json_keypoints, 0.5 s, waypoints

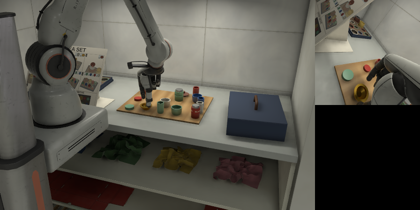R 526 -87 59, 3 1 -100, 76 64 3, 43, tips 22 22 177, 21 111 178, 9 62 105, -14 57 94, -30 56 84. Base. Camera -620 -633 580, 84 36 -40, 39 -92 0
{"arm": {"points": [522.0, -89.0, 179.0, 501.4, -107.8, 58.1, 549.7, -67.1, 60.0], "thumb": [21.5, 21.9, 176.6], "index": [20.9, 111.2, 177.7], "middle": [9.1, 61.7, 105.2], "ring": [-14.1, 56.6, 93.6], "little": [-30.0, 55.6, 84.1]}, "base": [0.0, 0.0, 0.000]}

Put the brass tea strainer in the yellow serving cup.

{"arm": {"points": [523.2, -89.6, 154.0, 502.8, -108.3, 33.1, 551.0, -67.7, 35.0], "thumb": [21.7, 21.7, 176.6], "index": [20.9, 111.4, 177.7], "middle": [9.1, 61.8, 105.0], "ring": [-14.3, 56.8, 93.2], "little": [-29.5, 55.5, 84.1]}, "base": [-0.2, 0.2, 0.000]}
